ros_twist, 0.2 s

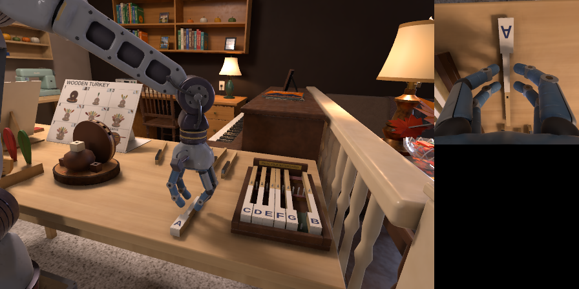R 545 -372 37, 1 1 -100, 1 100 1, 23, tips 18 -20 146, 18 20 147, -18 20 146, -18 -19 146. Camera 77 -564 344, 91 26 -31, 29 -96 3

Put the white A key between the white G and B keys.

twist: {linear: {x: -0.001, y: -0.001, z: -0.047}, angular: {x: 0.00, y: 0.00, z: 0.00}}
gripper: {position: 0.015}
thumb: {thumb_x: 0.000, thumb_y: 0.016, thumb_z: 0.000}
index: {index_x: 0.000, index_y: -0.019, index_z: 0.000}
middle: {middle_x: 0.000, middle_y: -0.016, middle_z: 0.000}
ring: {ring_x: 0.000, ring_y: 0.010, ring_z: 0.004}
